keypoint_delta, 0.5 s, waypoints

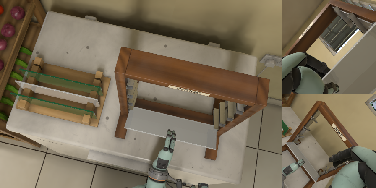R 124 673 -46, 0 100 0, 8 0 100, 81, tips 13 -10 103, 18 89 104, 3 90 105. L 119 1017 175, 21 24 95, -4 97 -23, 0, tips 13 -34 104, 21 -45 105, 6 -45 105. Base. Camera 2026, 2 96 29, 100 -2 0

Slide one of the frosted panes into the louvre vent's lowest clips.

R500500500 L510525542501499500501499500t506466479i494520488m498520485
